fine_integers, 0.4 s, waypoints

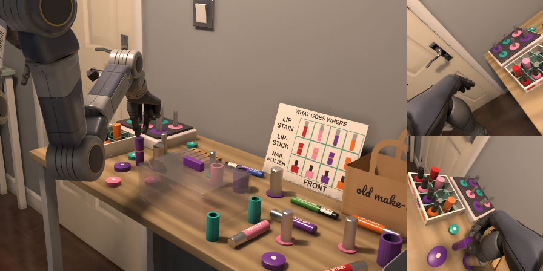R 454 -6 103, 1 0 -100, 86 51 0, 9, tips 15 34 124, 24 58 125, 6 60 125, -10 40 65, -21 39 59. L 382 379 192, 0 0 -100, -100 0 0, 96, tips 15 12 123, 21 -106 124, 4 -106 125, -13 -107 122, -28 -104 102. Base. Camera -341 -1016 539, 68 65 -33, 70 -72 2
45370,-628,10281,15589,27210,19,938,1532,3449,12397,2374,5780,12535,619,5994,12505,-985,4014,6492,-2129,3907,5889,38207,37859,19186,22208,-22206,-26,9600,1505,1198,12309,2111,-10565,12424,401,-10619,12530,-1255,-10690,12154,-2815,-10436,10223,0,0,0

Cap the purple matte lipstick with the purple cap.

45411,-631,10051,15587,27213,22,0,1533,3982,12440,2380,4999,12581,612,5243,12549,-1002,3995,6595,-2087,3872,5972,38214,37822,19191,22215,-22213,-24,9600,1503,1198,12309,2112,-10565,12424,401,-10619,12530,-1256,-10690,12154,-2816,-10436,10223,10,-12,0
